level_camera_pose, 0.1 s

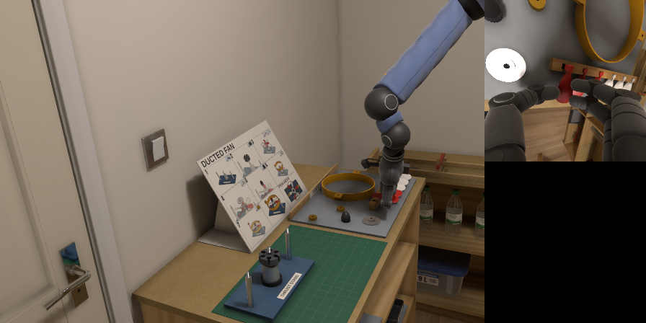R 394 656 1318, 4 91 41, 34 -40 85, 16, tips 0 -21 159, 15 18 160, -15 17 160. Base. Camera 705, -3 35 94, 100 10 0
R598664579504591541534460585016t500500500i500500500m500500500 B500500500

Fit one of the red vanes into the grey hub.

R599664580505591541534460585001t500503498i500498499m500497499
